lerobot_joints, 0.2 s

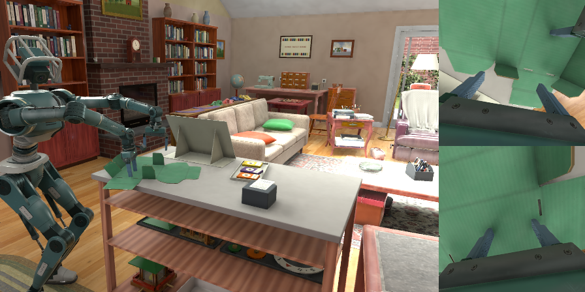R joints 98 7 -125 74 104 -57 61, 529 -34 16, 10 0 -99, 2 -100 0, 80. L joints 94 10 -108 41 106 -85 -59, 616 134 105, -4 1 -100, -100 -3 4, 110. Torso joints 356. Base. Camera 1056 -1677 608, -4 97 -26, 100 4 2
{"right_j1.pos": 98.1, "right_j2.pos": 7.1, "right_j3.pos": -125.2, "right_j4.pos": 74.0, "right_j5.pos": 103.6, "right_j6.pos": -57.4, "right_j7.pos": 61.2, "right_grip.pos": 73, "left_j1.pos": 94.1, "left_j2.pos": 9.7, "left_j3.pos": -107.7, "left_j4.pos": 41.1, "left_j5.pos": 106.3, "left_j6.pos": -84.5, "left_j7.pos": -58.9, "left_grip.pos": 100, "t1.pos": 356.3, "forward.pos": 0.0, "left.pos": 0.0, "turn_left.pos": 0.0}

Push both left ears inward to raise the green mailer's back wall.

{"right_j1.pos": 96.2, "right_j2.pos": 6.6, "right_j3.pos": -125.9, "right_j4.pos": 72.7, "right_j5.pos": 102.9, "right_j6.pos": -55.9, "right_j7.pos": 60.9, "right_grip.pos": 73, "left_j1.pos": 92.0, "left_j2.pos": 9.3, "left_j3.pos": -107.4, "left_j4.pos": 39.5, "left_j5.pos": 105.5, "left_j6.pos": -83.1, "left_j7.pos": -62.4, "left_grip.pos": 100, "t1.pos": 355.1, "forward.pos": -0.2, "left.pos": 0.0, "turn_left.pos": 0.0}
